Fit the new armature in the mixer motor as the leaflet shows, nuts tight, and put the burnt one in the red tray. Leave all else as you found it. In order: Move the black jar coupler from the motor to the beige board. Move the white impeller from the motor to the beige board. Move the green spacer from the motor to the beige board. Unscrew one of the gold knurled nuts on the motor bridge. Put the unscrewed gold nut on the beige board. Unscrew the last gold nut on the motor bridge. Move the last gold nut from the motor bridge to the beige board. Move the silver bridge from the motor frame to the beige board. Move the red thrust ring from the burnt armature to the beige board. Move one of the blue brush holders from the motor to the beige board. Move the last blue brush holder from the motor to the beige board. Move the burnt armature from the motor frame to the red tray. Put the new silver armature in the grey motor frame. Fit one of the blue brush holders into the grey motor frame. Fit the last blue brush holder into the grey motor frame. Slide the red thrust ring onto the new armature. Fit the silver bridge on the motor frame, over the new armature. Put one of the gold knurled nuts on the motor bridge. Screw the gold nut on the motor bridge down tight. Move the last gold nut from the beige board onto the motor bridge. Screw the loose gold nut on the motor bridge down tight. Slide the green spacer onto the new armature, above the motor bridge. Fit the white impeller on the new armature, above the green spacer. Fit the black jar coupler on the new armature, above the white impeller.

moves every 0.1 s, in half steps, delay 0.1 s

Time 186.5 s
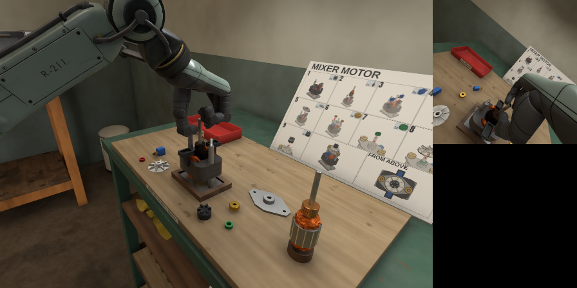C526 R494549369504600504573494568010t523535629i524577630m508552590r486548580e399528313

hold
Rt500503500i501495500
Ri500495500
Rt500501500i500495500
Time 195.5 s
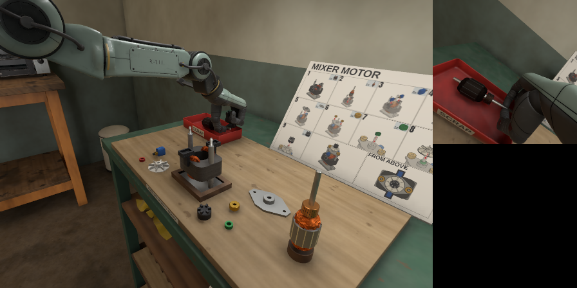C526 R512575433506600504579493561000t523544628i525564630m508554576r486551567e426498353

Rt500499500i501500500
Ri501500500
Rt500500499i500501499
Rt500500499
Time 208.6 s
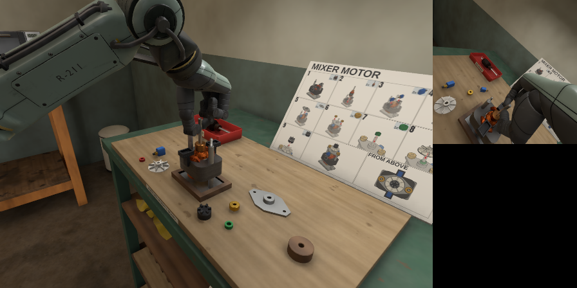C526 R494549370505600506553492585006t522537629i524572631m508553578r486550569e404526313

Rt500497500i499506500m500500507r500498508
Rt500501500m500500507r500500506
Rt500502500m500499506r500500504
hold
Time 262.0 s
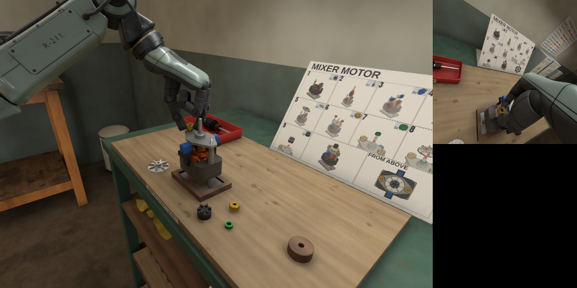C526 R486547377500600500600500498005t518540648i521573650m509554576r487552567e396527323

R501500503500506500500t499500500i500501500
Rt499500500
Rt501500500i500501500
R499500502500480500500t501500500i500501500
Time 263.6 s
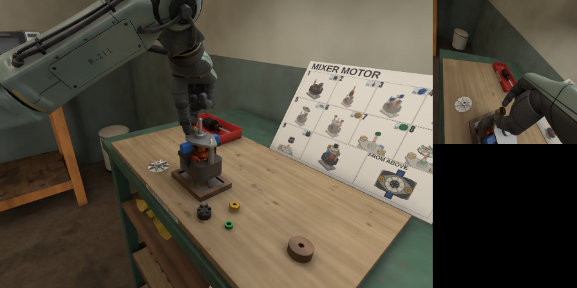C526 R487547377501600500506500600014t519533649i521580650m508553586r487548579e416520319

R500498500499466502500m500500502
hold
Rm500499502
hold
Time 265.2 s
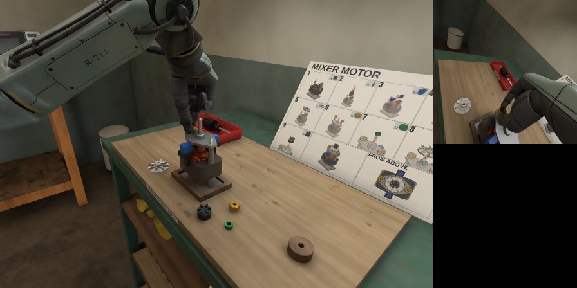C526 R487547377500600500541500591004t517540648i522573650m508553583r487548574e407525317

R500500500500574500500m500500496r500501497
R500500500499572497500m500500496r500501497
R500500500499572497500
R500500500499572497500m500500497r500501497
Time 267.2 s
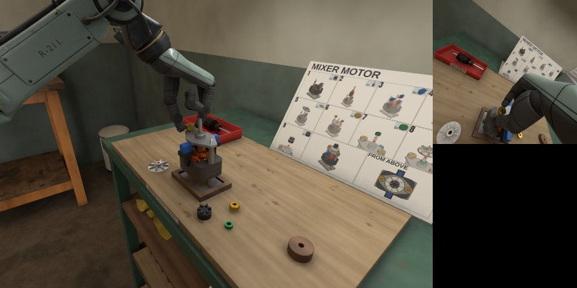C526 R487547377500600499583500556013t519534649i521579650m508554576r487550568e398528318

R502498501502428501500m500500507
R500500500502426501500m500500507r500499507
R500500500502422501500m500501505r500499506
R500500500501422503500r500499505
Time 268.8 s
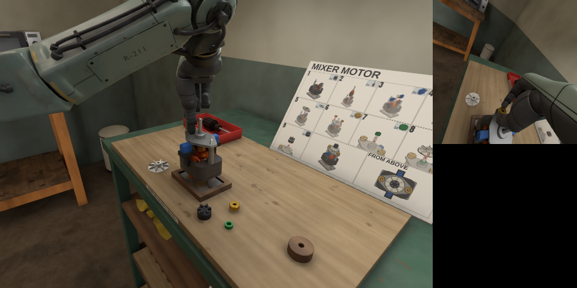C526 R487547377500600500484500599007t519538649i521575651m508552590r487548580e421517320

Rt501509497i501491497m500500497r500501497
R500502500500520500500t502515495i502486495m500499496r500500496
R500500500500550500500t501516495i502486496
R498500499500568500500m500500496r500500497
R498500499501576498500t502515496m500500496r500500497
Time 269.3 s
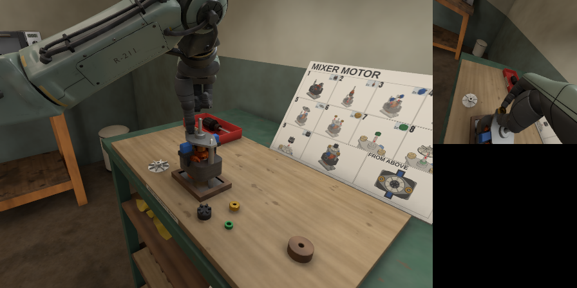C526 R487547377499600500510500600004t518540648i521573650m508552586r487548576e413522318

R500500500499578497500t504515496i502487496m500500496r500500497
R501500498498576499500t505515496m500500496r500501497
R501500498500574500500m500500496r500501497
R501500498501572498500
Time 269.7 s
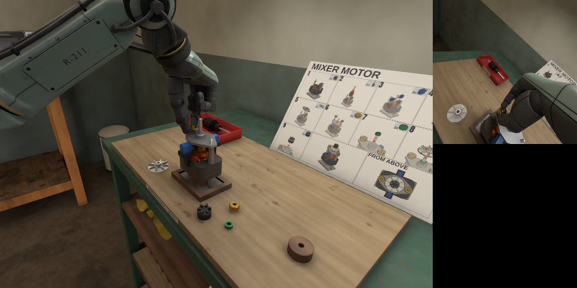C526 R487547377499600500564500577004t518540648i522573650m508552581r487549572e401527317

R500500500499570497500m500500497r500501497
R500500500498570499500
R500500500498570499500t505515496m500501498r500501498
R500500500498570499500r500501498
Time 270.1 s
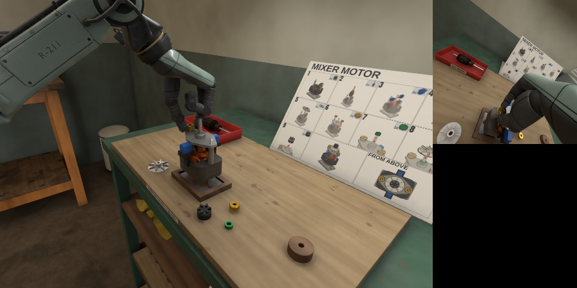C526 R487547377500600501595500532004t518540648i522573650m508552577r487550569e396528320

R500500500498560499500
R500500500498532499500t504515495m500501499
hold
R500500500500500500500
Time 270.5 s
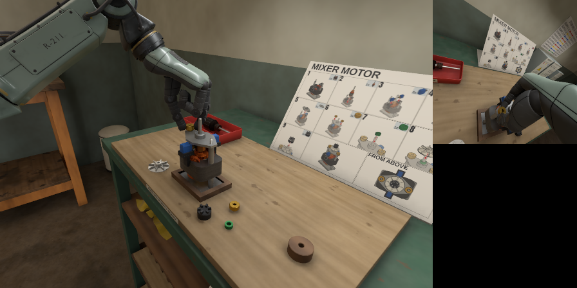C526 R487547377500600500600500498005t519539649i522573650m508554576r487551567e396527323

hold
hold
R500500500500504500500t503509498i501492498
R501500498500506500500t500502500i500499500
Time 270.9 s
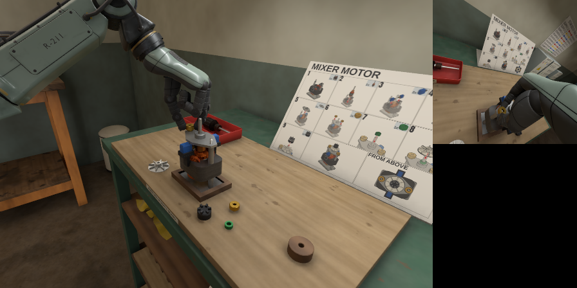C526 R486547377501600500600499498005t519539648i522573650m508554576r487551567e396527324

R500498500499504502500t500499500i500501500
R500498500499498502500
R500500500500470500500t501499500i500501500
R500500500500440500500
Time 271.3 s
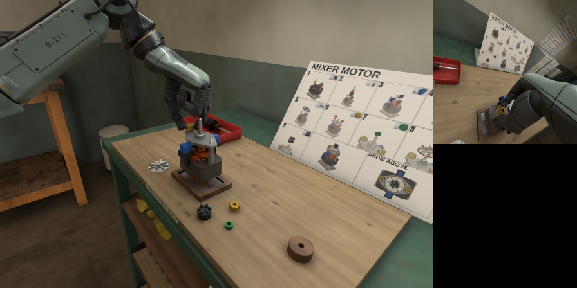C526 R487547377500600500600500500008t518537649i521575650m508554576r487551567e396527323

R501498498500430500500t500496500i499503500
R501498498502428501500t500496499i500503499
R502500501502428501500t500497499i500503499
R502500501502428501500t500499500i500501500m500500502r500498505
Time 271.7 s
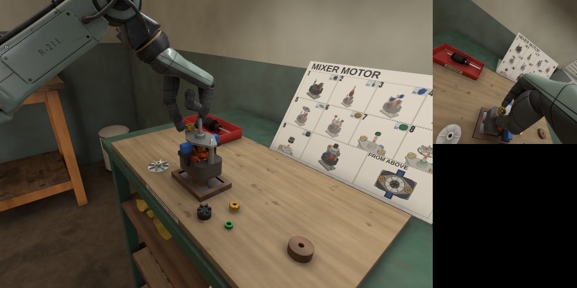C526 R486547377500600499586501551013t519534648i521578650m508554576r487551567e398528318

R502498501502428501500m500498509r500499506
R502498501502426501500m500499510r500500508
R500500500502424501500i499500500m500497506r500499507
R500500500502422501500m500499504r500499506
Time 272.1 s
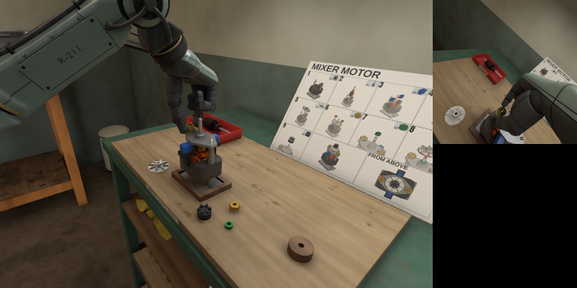C526 R487547377500600500545500589013t519533649i521579650m508552585r487550574e407525317

R500498500499422502500m500500503r500499504
R500498500499424502500
R500498500501446503500m499501502
R500498500501476503500m499501502
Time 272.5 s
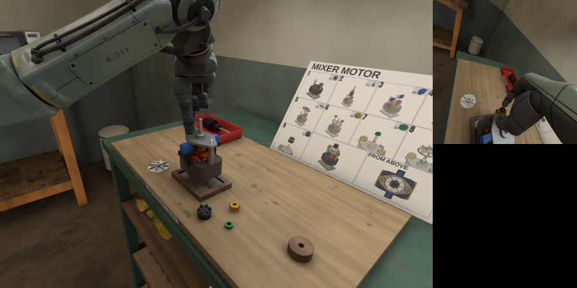C526 R487547377501600500490500600013t519533649i520579650m508552588r487549580e420518320

hold
R498500499500500500500
R500500500
Rt500504500i500497500
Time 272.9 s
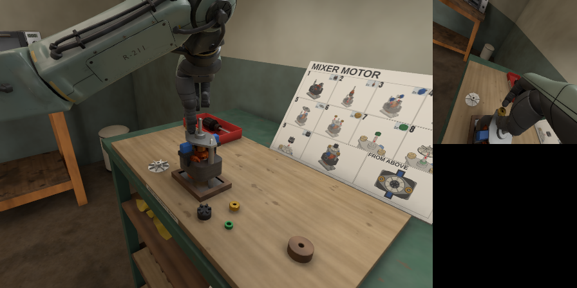C526 R487547377500600500484500599013t519533649i520579650m508552589r487549580e420517320

R500504500t500505500i500496500
Ri500495500
Rt500504500i500495500
Rt500499500i500498500
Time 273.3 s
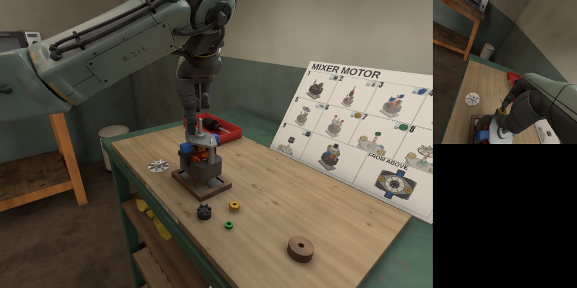C526 R487547377500600500485500599008t519537649i521575650m508552590r487549580e420518320

Rt501505498i501495498m500500499r500500499
R500500500500520500500t502511497i502489497m500500496r500500496
R500500500500550500500t502516495i502486495
R501500498500568500500m500500496r500500496
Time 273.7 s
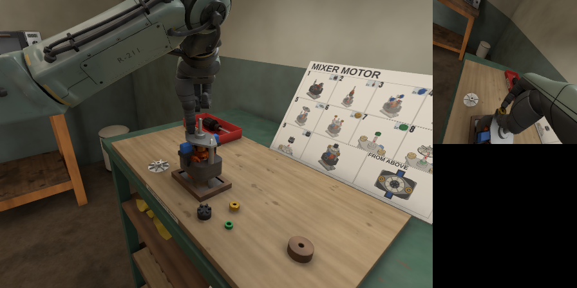C526 R487547377500600500503500600005t519539648i521573650m508553586r487549576e416520318

R499500497500576500500i502487496m500500496r500500497
R500498500500578500500t503514496r500500497
R500500500499574497500m500500496r500500497
R501500498499572497500t504514496m500500496r500501497
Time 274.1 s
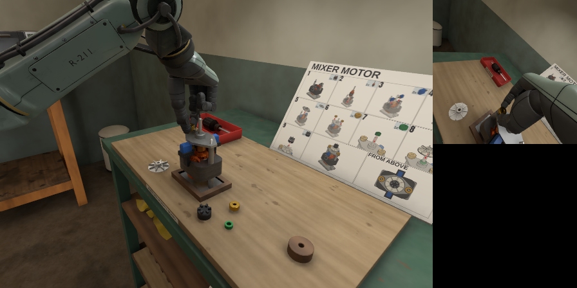C526 R487547377499600500558500582004t518539648i522572650m508553582r487549573e403526317

R499498497500572500500
R498500499500572500500t504514496m500500497r500501497
R500500500498570499500m500500497r500501497
R500500500498570499500
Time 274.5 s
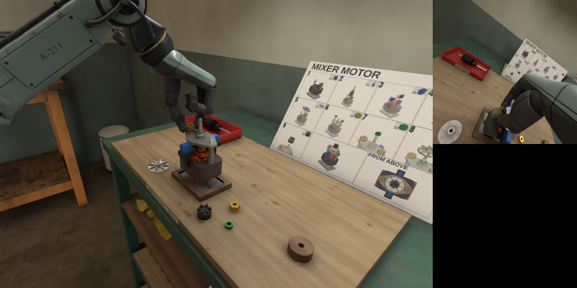C526 R487547377499600501592500539004t518539648i522573650m508553578r487550569e396528319

R500500500498570499500t504514496m500501498r500501498
R498498499498560499500
R500498500498532499500
hold
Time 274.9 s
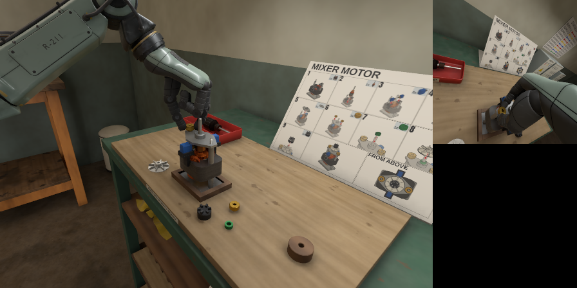C526 R487547377500600500600500498005t519539648i522572650m508554576r487551567e396527323

hold
R500500500500502500500t503512497i501489497
R500500500500506500500t501505499i500495499
R500498500t499500500i500501500
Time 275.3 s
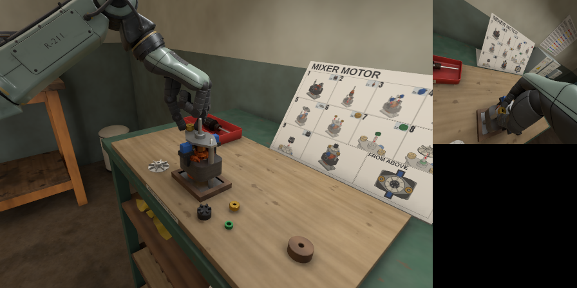C526 R487547377500600500600500496006t519539648i521573650m508554576r487551567e396527324

R500498500500498500500t500499500
R500498500500470500500
R500500500500440500500t501500500i500501500
R501500498500430500500t501498500i500502500
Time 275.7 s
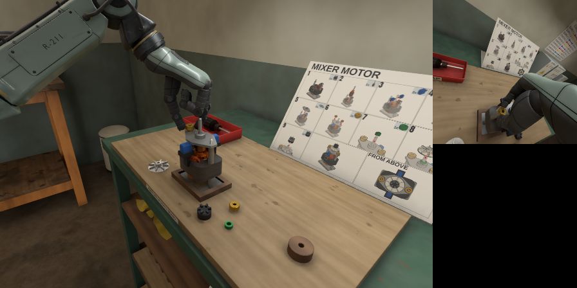C526 R487547377500600500598500518009t519537649i522575650m508554576r487551567e396528321

R501498498500428500500t500497499i500503499
R500500500502428501500
R502500501502428501500t500499500m500500502r500499503
R502500501502428501500t500499501i499501501m500499507r500498506
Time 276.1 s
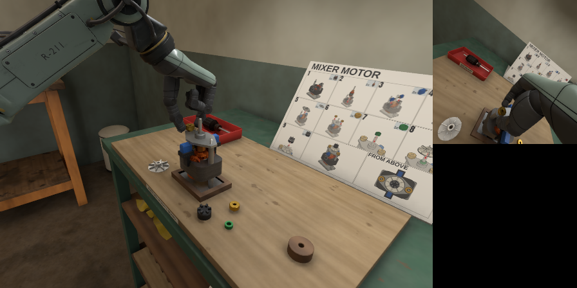C526 R487547377500600499574500568013t519534648i522578649m508554576r487551568e399527317

R500498500502426501500i499501501m500500507r500499506
R500498500501424503500m500500504r500499507
R500500500499422502500t501500500m500498505r500499506
R500500500500422500500m500498505r500499505
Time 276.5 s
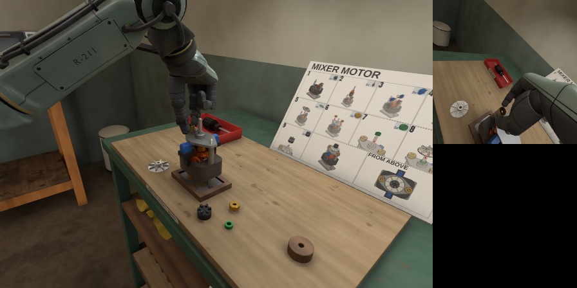C526 R487547377501600499524500597014t519533649i521579650m508553583r487549576e411523318

R500500500501424503500m500500506
R500498500501446503500m500500503r500500502
R500498500501476503500m500501502
hold
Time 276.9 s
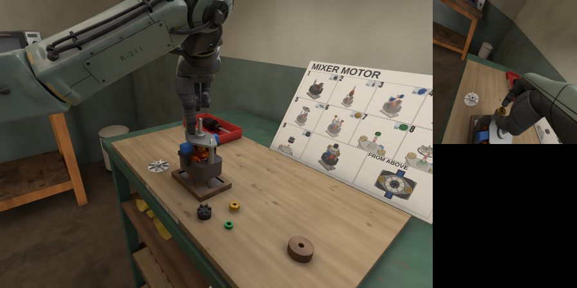C526 R487547378500600500485500599013t520533649i521579650m508552589r487549580e420518320

hold
hold
R500502500t500504500i500496500
Rt500505500i500495500
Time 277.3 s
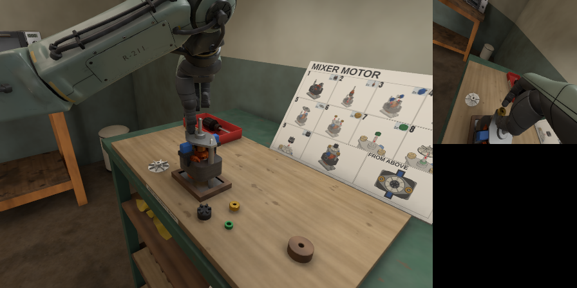C526 R487547377500600501485499599012t520534649i521578650m508552589r487549580e420517320

R500502500i501494500
Rt500504500i501494500
Rt500502499i500497499
R500500500498504499500t501508498i501492497m500500498r500500498
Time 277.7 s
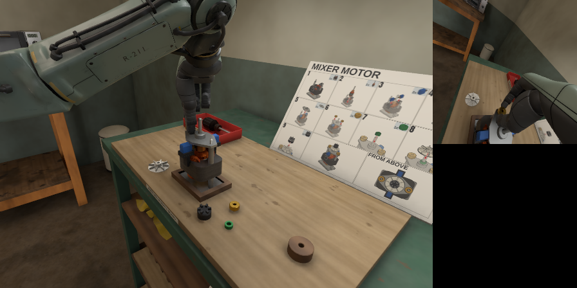C526 R487547378500600501485499599007t520537649i521574651m508552589r487549580e420517320

R500502500498530499500t501514496i502487495m500500496r500500496
R500500500500560500500t501515495i502485495
R499498497501574498500m500500496r500500496
R499500497501578498500t503514496m500500496r500500497
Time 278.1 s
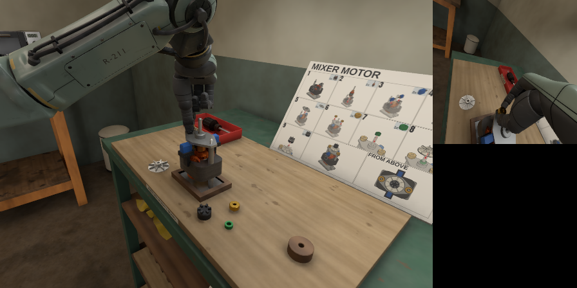C526 R487547377500600500523500597004t518539648i521572650m508553585r487549576e411523318

R501500498500576500500i502486496m500500496r500500497
R501500498500574500500m500500496r500501497
R498500499499574497500
R498500499499572497500t504514496m500500496r500501497
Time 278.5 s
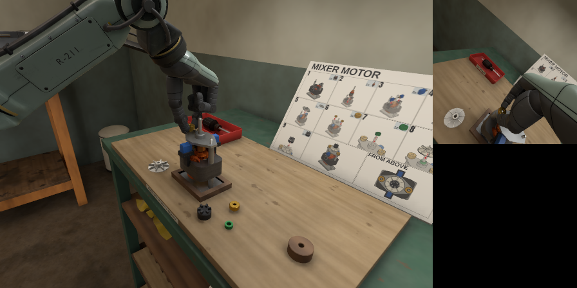C526 R487547377499600500573500568005t518539648i521572650m508553580r487550572e400527317

R499500497498570499500
R499500497498570499500m500500497r500501497
R498500499498570499500m500501498
R498500499498570499500
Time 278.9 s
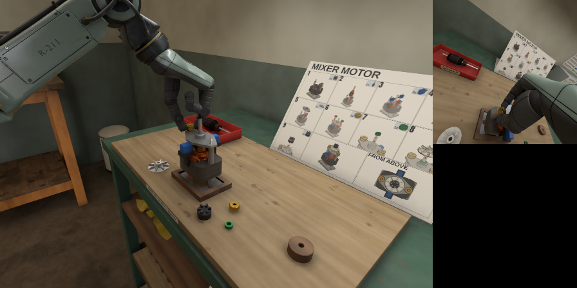C526 R487547377500600501598500520005t519539648i521573650m508553577r487551568e396528320

R500500500498550499500m500501499r500501499
R500500500498520499500
hold
hold
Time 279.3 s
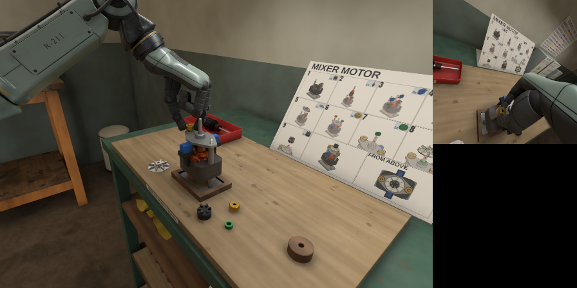C526 R487547377501600500600500498005t519539648i521572650m508554576r487552567e396527323

R500500500500502500500t502509497i501491497
R500500500500506500500t500502499i500498499
R500498500t500499500i500501500
R500498500499498502500
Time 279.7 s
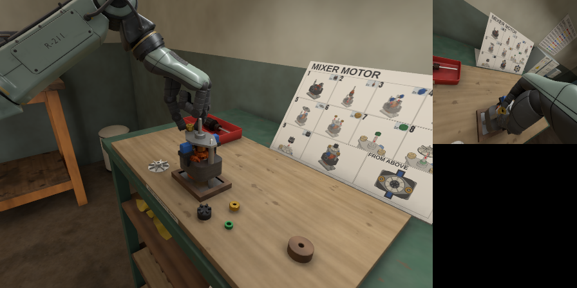C526 R487547377500600500600500495007t519538648i521573650m508554576r487552567e396527324

R500498500499470502500i500501500
R500498500500440500500t501499500i500501500
R501498498501430498500t500497500i499503500
R501500498502428501500t500496500i500503500
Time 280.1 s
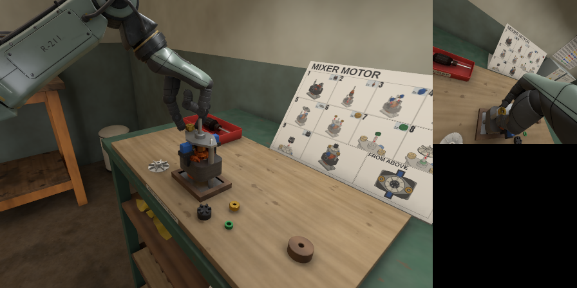C526 R487547377500600499595500531010t519536648i521576650m508554576r487552567e396528320

R500500500502428501500t500498500
R502498501502428501500i500502500m500499506r500498505
R502500501502428501500m500499505r500499506
R502500501502426501500m500499509r500499506
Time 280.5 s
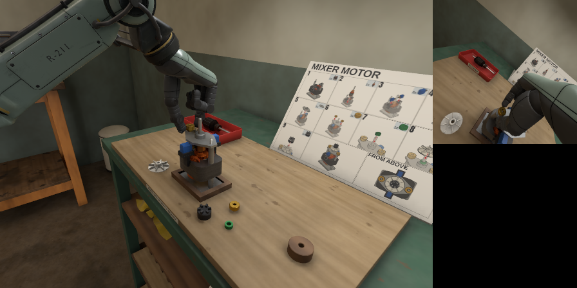C526 R487547377500600500564500577013t519534648i521579650m508553580r487550571e401527317

R500498500502424501500m500500505r500499507
R500498500502422501500m499501505
R500500500499422502500t500499501m500500503r500499504
R500500500499424502500m500500503r500499502
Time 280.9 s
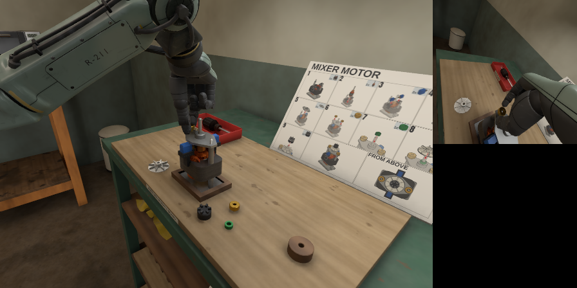C526 R487547377501600500510500600014t519534648i521579650m508553586r487549578e414521318

R500498500501446503500
R500498500501476503500m500500502r500500501
R500498500
R498498499500500500500
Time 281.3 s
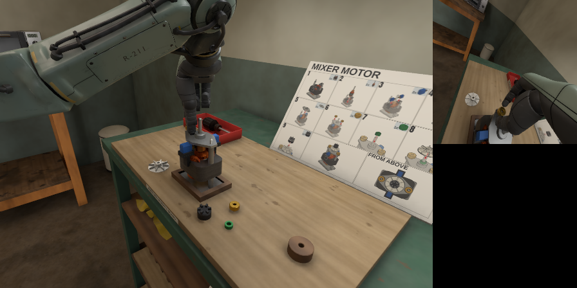C526 R487547378500600500484500599014t519533649i521579650m508553589r487548580e420517320

hold
Rt501502500i500499500
R500502500t500506500i500496500
R500504500t500507500i500495500
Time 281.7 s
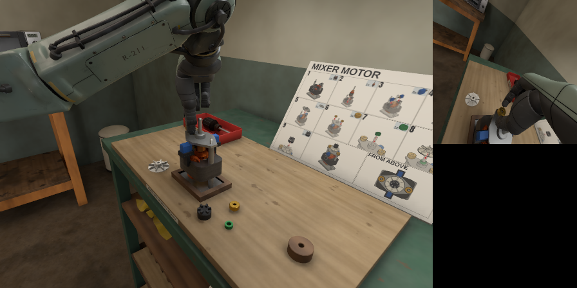C526 R487547377500600500485500599012t519535649i521578650m508553589r487548580e420518320

Rt500506500i500494500
Rt500501499i501494500
Rt501505498i501496499
Rt501511497i502491497m500500498r500500497
